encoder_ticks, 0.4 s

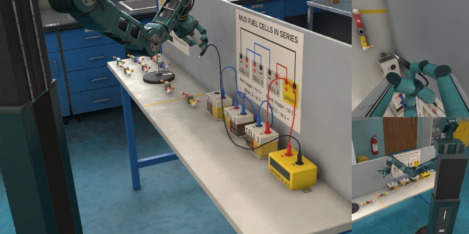R joints -68 48 74 18 -106 74, 324 565 239, 49 31 -81, 87 -18 46, 14, tips 0 30 106, 7 4 149, -8 4 149. Torso joints 697. Base. Camera 603 -1206 743, -20 89 -40, 98 19 -7
1272,2596,2889,2255,847,2891,14,0,30,106,7,4,149,-8,4,149,697,0,0,2048

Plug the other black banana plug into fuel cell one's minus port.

1238,2488,2981,1997,869,2630,11,0,30,106,-6,-3,140,5,-3,140,697,0,0,2048
